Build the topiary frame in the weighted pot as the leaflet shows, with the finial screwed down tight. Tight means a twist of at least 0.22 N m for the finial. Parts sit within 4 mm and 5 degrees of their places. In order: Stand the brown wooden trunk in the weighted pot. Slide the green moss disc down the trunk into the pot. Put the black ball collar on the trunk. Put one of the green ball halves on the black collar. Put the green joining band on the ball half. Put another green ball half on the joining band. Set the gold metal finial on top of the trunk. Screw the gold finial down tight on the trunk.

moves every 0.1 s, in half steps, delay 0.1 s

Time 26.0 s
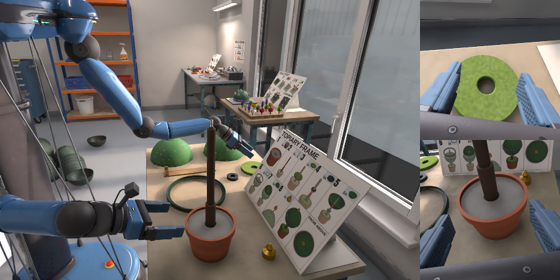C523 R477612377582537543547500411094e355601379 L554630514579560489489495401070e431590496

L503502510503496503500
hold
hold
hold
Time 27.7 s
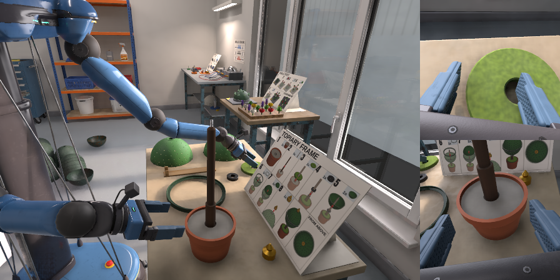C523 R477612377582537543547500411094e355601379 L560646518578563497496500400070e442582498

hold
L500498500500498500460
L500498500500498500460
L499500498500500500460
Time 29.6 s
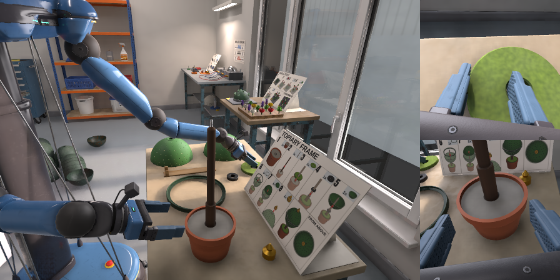C523 R477612377582537543547500411094e355601379 L560647518578563498497500400048e442582498

hold
L500494500
L500486500
L500476500
L499470498
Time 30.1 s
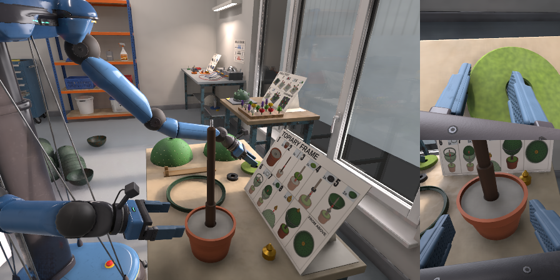C523 R477612377582537543547500411094e355601379 L560645519578563498497500400048e442582498

R497498499497500499500 L499454496500504500500
R499494496497500497460 L501438491498508501500
R498484494494498494460 L505426482496514501500
R498476492489498491460 L506416473496522501500
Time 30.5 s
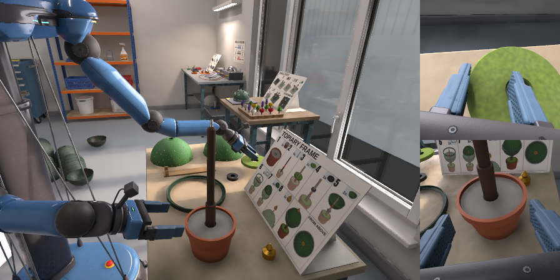C523 R477612377583537543547498412094e354601379 L560635518577563495494500400048e439585497

R497472490484500490500 L503408461496528501500
R496470489484500488460 L498406453498532501500
R496468487483498486470 L493408445500534500500
R496466487483498486500 L490410440499536498500
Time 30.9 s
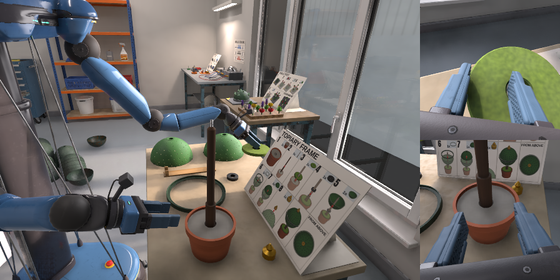C523 R477606375585535540547485413054e353601379 L560616509574564479475498403048e440583498

R496466487481500487500 L486414435499536498500
R494464487481500487500 L482418430501536497500
R494462487481500487500 L481422426501536497500
R494462487479500486500 L481426420502536499500
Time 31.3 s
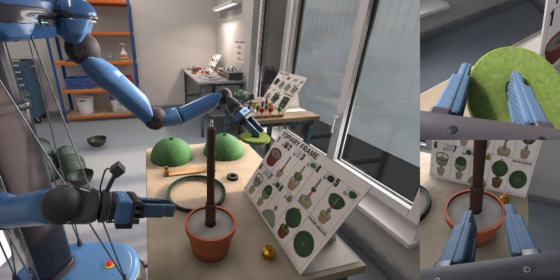C523 R476598372588531535545468417036e352601380 L557597496567563461450499413048e443581497

R493460485477500486500 L482432416502534499500
R493458483477500486500 L484440411501532497500
R493458483478500484500 L489448405501528497500
R493458485478500484500 L494454401500526500500
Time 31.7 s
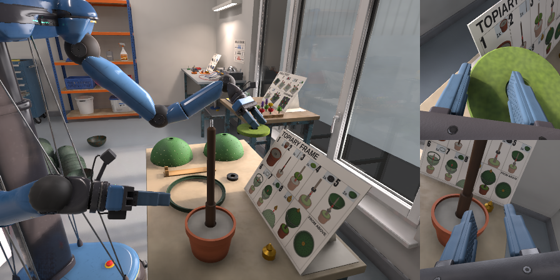C523 R474589368591528530541449424036e352601380 L553582477556563446430502429048e448578494

R491458486477500486500 L498464400499522503500
R491460486477502488500 L501472403498516501500
R494468489482502489500 L503480415498510501500
R496476493487500492500 L503488436498506501500
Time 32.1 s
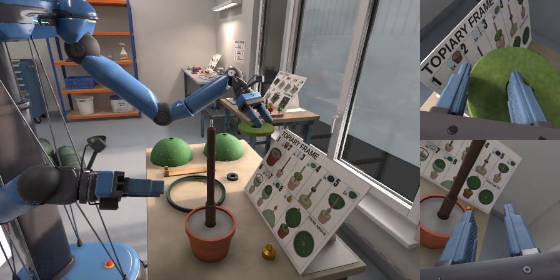C523 R472580365594523525534433434036e351601379 L552574455546563438419501441048e454573486

R497486497492500496500 L502494466498504501500
L501496489
hold
hold
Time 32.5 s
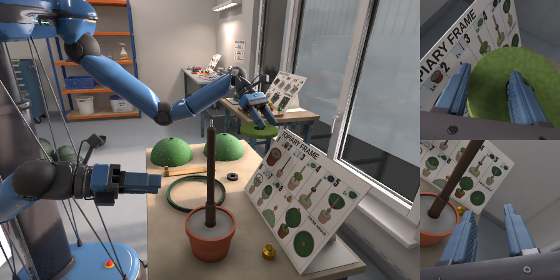C523 R472577364595521524531427439036e351601379 L553572446544563436417500444048e456571483

B499501502
B493503511
B483505528
B473507543
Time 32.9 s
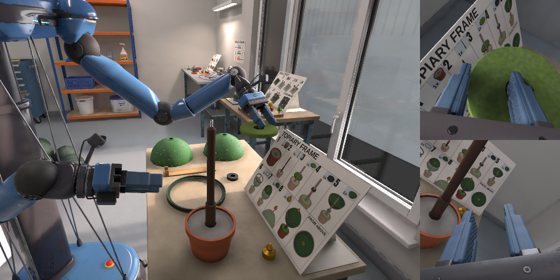C523 R473578366594521525532428439036e351601381 L552572450545563437418500443048e454571485

R492492509 B469509549
B471508545
B480506532
B492502513
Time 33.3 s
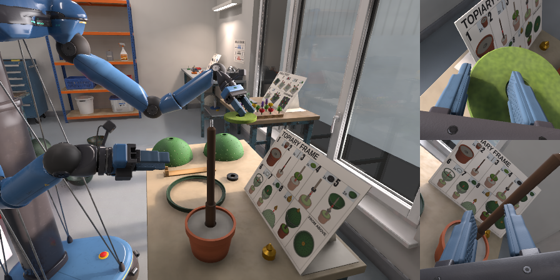C523 R471577395590521538540427444036e350601390 L538572488553562443427500432048e438571508

hold
hold
hold
hold
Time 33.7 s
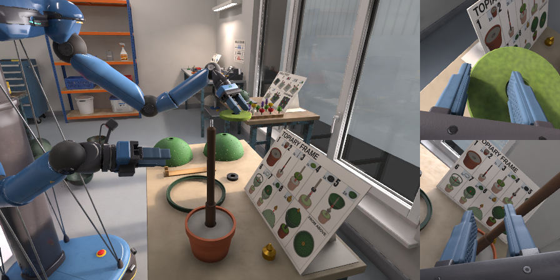C523 R472578397589521540542428445036e350601392 L537573492554563444428500430048e435571512

hold
hold
hold
hold
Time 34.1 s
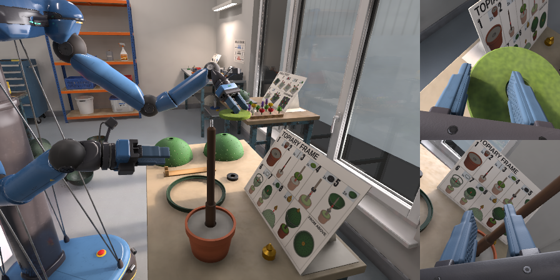C523 R471577398589521540541427445036e350601392 L536572494554563444428500430048e435571512

hold
R499490498495500497500 L495486477500506500500
R500480494491502492500 L491472446500510500500
R505472488488502489500 L489464418500514500500
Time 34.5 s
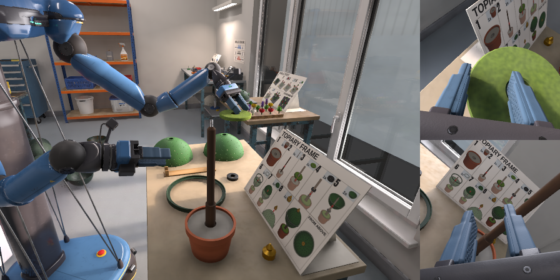C523 R471577397589521540541426446036e350601392 L536571491553563443427500432048e435571511

R508466485484502488500 L485462400500520500500
R508464485481502487500 L483462392500522500500
R506464486481502487500 L479464393500522500500
R506462486483502486500 L477462394500520500500
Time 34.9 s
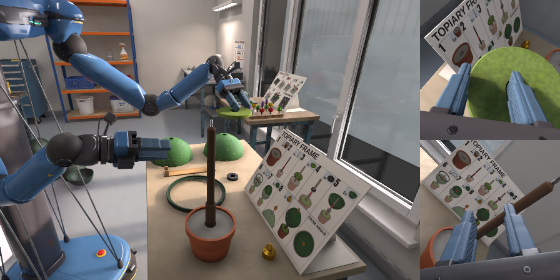C523 R473570395592517536533417455036e352601391 L533563470545563437418500442048e439568503

R506462486483502486500 L476458396500518500500
R506464486481504487500 L476458398500518500500
R504464486482504489500 L474456399500518500500
R503464489484504488500 L473454402498516501500
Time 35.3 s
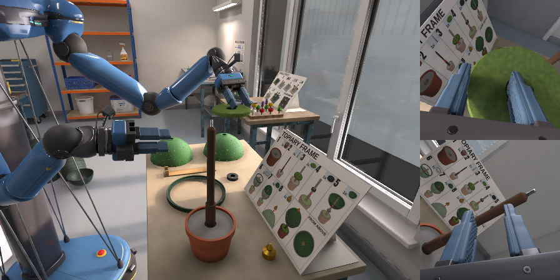C523 R474561391594512532524409466036e356600390 L528555447536563431411501455048e442563492

R505466488484504488500 L471450402498514501500
R505466488484502488500 L469450403498514501500
R504466486484504488500 L470452405500512500500
R504464486484504488500 L467454403500512500500
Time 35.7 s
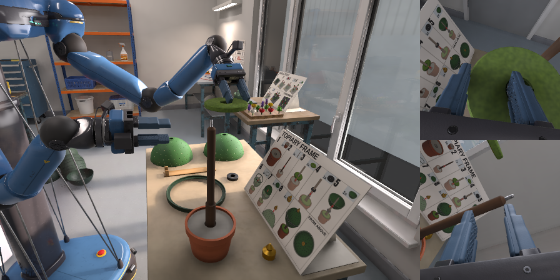C523 R475554389596508528515404478036e359599389 L522544425527563427406500465048e445557481

R504464486484504488500 L467460401497512499500
R504464486482504489500 L468472397497510499500
R507462487482506489500 L468488399498510501500
R507466489484506490500 L475506415500508500500
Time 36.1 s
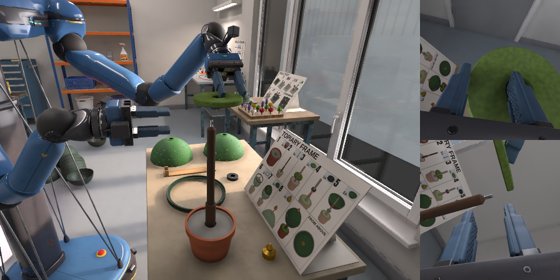C523 R476546385597503525506401491036e363598388 L515536402521562425404500474048e445550469

R506476494487502493500 L485520438502506499500
R505486496492502496500 L492514469
L498502492
R499500503500500500500
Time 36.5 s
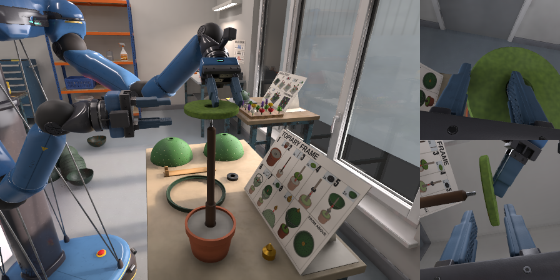C523 R478541383598500522500400500036e366597387 L511538388517563424402500478048e442548461

hold
R502500499
R520500502 L500500500
R538500509
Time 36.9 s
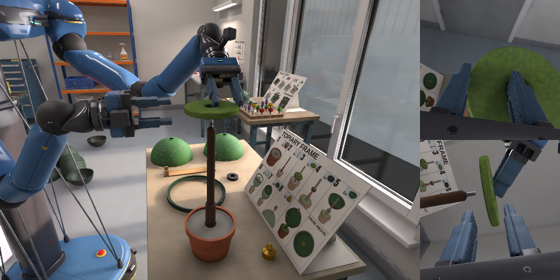C523 R478541384598500522500400500036e366597387 L511538388517563424402500478048e442548461

R546498513499500498500
R543498510
R525498505
hold
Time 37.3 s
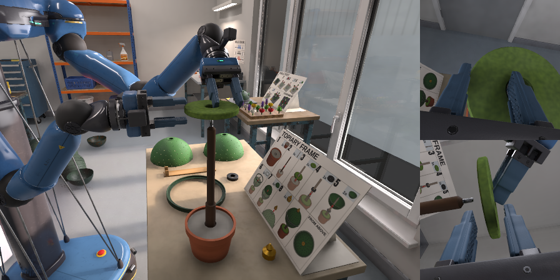C523 R487541385598499522499400500036e372594387 L511538388517563424402500478048e442548461

hold
R498498501500498500464
hold
R500500500500500500500
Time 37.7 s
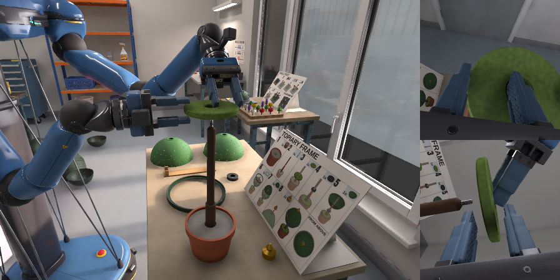C523 R488540386598499522499400500036e373594387 L511538388517563424402500478048e442548461

hold
hold
hold
hold
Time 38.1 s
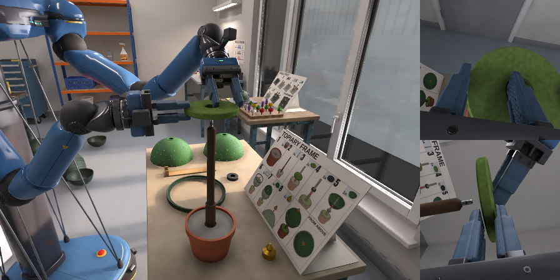C523 R488541386598499522499400500014e373594387 L511538388517563424402500478048e442548461

hold
L500500500500500500519
hold
hold
hold
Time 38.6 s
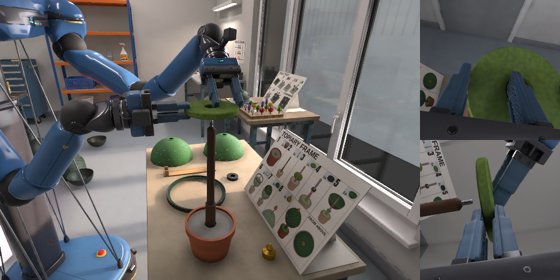C523 R488541386598499522499400500013e373594387 L511538388517563424402500478054e442548462

L498496501
L498486501
R500502500 L499474503
R501518504 L497462511
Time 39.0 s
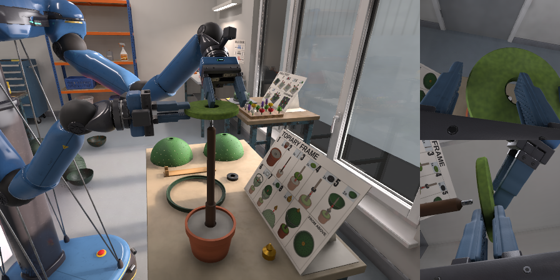C523 R488541386597500522499400500013e373594387 L511537388517563424402500478067e443547461

R502536508501500502500 L495454523
R502548506 L491448537
R499556503 L489450543
R498566501 L493470530
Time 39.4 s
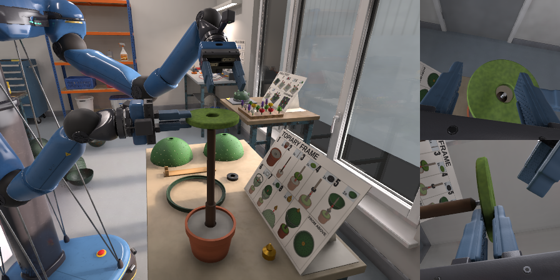C523 R489548387598500522500400500013e369596388 L510528393517563424402500478067e445543463

R500574500
R499586498
R499594498
R500596500
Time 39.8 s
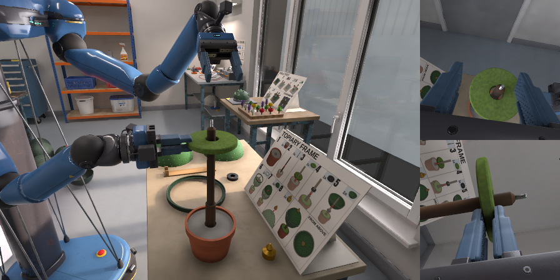C523 R489564387597500522500400500013e361599390 L509524397517563424402500478067e446542464

R498594501
R498596501
R500596500
R500596500
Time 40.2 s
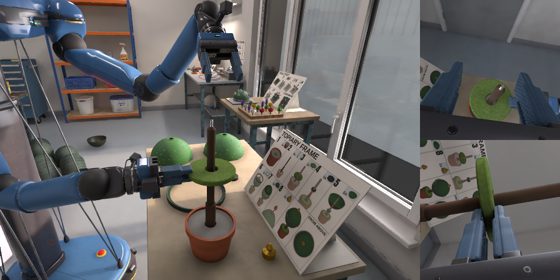C523 R488586387597500522500400500013e354600391 L509524397517563424402500478067e446542464

R500590500
R497556499
R498516501500500500500
hold
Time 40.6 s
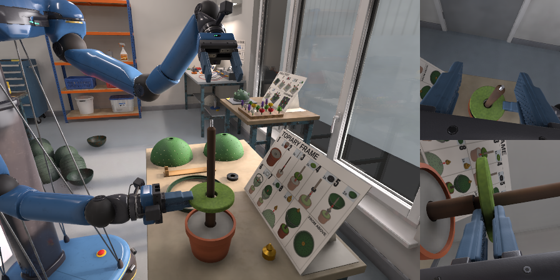C523 R488604387598500522500400500013e353601391 L509524397517563424402500478067e446542464

hold
R500498500
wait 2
L500498500
hold
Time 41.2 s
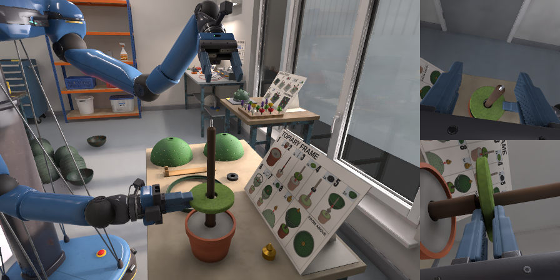C523 R488604387598500522500400500013e353601391 L509524397517563424402500478067e446542464

hold
hold
R500508500
R499518498
R499520498
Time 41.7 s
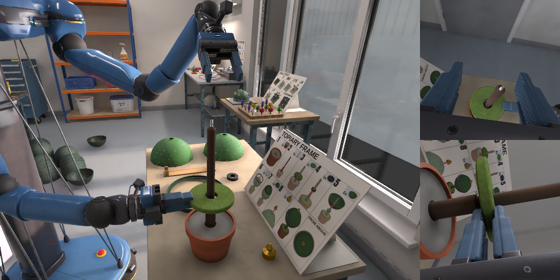C523 R488605387598500522500400500013e353601391 L509524397517563424402500478067e446542464

R500522500
R500524500
R500526500
R500528500498500507500
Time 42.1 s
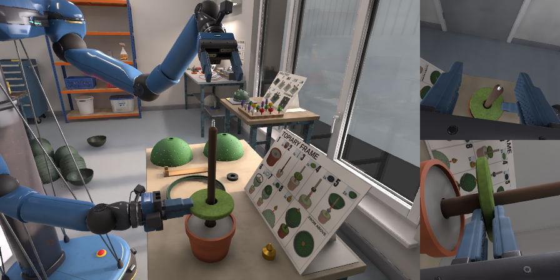C523 R488610386598500522500400500013e354601391 L509524397517563424402500478067e446542464

R500532500497500516500
R500534500497500518500
R500534500497500516500
R500528500497500509500
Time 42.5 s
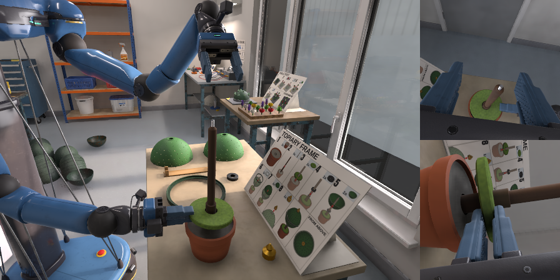C523 R489617386597509522509400502013e354600391 L509524397517563424402500478067e446542464

R500518500
R500508500
R500502500
hold
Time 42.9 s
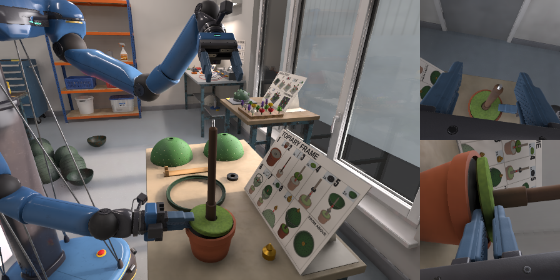C523 R489622386597514522513401503013e355600391 L509524397517563424402500478067e446542464

L500500500
R500500500500500500514
R501500502500500500507
R501498502
hold
R500498500
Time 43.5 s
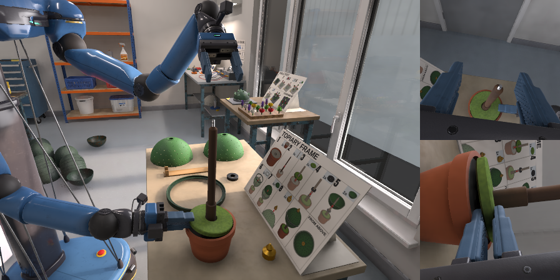C523 R489621386597513522513401503018e355600391 L509524396517563424402500478067e446542464

hold
hold
hold
hold
R491502497
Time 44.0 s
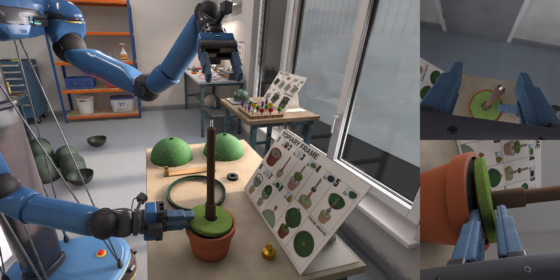C523 R489621387597513522513401503019e355600391 L509524397517563424402500478067e446542464

R482500495
R473498494
R468498493
R478500496
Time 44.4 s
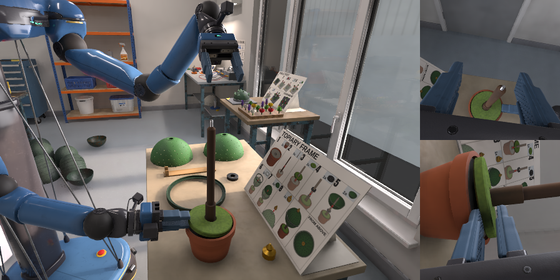C523 R485621386597513522513401503020e352601392 L509524397517563424402500478067e446542464

R491500499
hold
hold
hold
